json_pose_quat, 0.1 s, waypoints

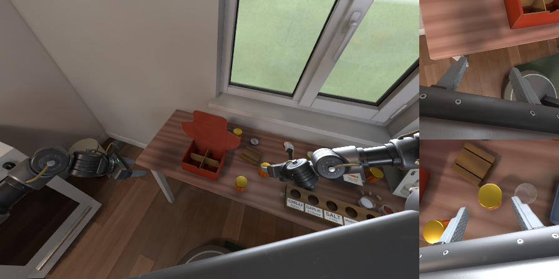R 433 -370 118, 57 -3 -82, -4 -100 1, 74. L 530 226 158, 33 -48 -82, -82 -57 0, 74. Base. Camera 124 -16 763, 63 -12 -76, -19 -98 0
{"right": {"position": [0.433, -0.370, 0.118], "rotation": [0.011, 0.954, -0.017, 0.298], "gripper": 0.074}, "left": {"position": [0.530, 0.226, 0.158], "rotation": [0.141, 0.845, -0.440, 0.269], "gripper": 0.074}, "base": [0.000, 0.000, 0.000]}

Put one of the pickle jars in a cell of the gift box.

{"right": {"position": [0.441, -0.369, 0.108], "rotation": [0.007, 0.955, -0.021, 0.296]}, "left": {"position": [0.532, 0.226, 0.156], "rotation": [0.140, 0.848, -0.437, 0.267]}, "base": [0.000, 0.000, -0.001]}
